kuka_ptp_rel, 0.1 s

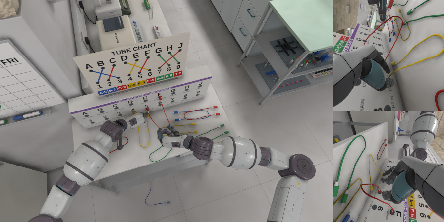R joints 117 53 -77 121 51 -39 -27, 789 -55 1010, 86 4 -50, -2 100 5, 17, tips 21 32 154, 23 84 155, 9 55 93. L joints 135 40 -102 88 101 -34 -50, 925 84 949, 57 1 -82, -10 99 -5, 8, tips 21 -38 153, 24 -79 155, 8 -54 93. Torso joints 305. Base. Camera 427 47 2002, 42 -13 -90, -29 -96 0

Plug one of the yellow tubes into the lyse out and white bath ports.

R: PTP_REL {A1 0.02, A2 0.03, A3 -0.06, A4 -0.03, A5 0.01, A6 0.08, A7 0.00}
R: GRIP(17.3)
L: PTP_REL {A1 -0.25, A2 -0.08, A3 0.01, A4 -0.16, A5 -0.07, A6 0.13, A7 -0.11}
L: GRIP(8.2)
